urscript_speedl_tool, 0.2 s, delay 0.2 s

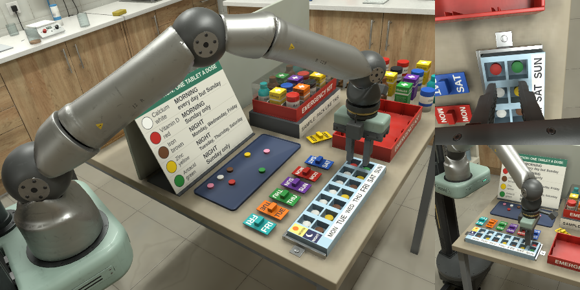R 267 537 729, 0 100 0, 76 0 -65, 28. Camera 1412, -7 53 85, 99 13 0

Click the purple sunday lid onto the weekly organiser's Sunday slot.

speedl(in_tool([-0.141, -0.132, -0.002, -0.01, 0.02, 0.05]), a=5)
rq_move(191)
